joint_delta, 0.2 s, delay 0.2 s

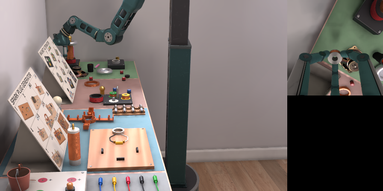R joints 29 26 83 25 -70 141, 565 -213 896, 12 -5 -99, -98 -15 -12, 33, tips 0 -25 151, 21 12 151, -21 12 151. Torso joints 720. Base. Camera 25 2170 1470, 2 -95 -31, -100 -2 1

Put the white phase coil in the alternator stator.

R545326789535547466485t500510496i488493494m513493494 B500500500
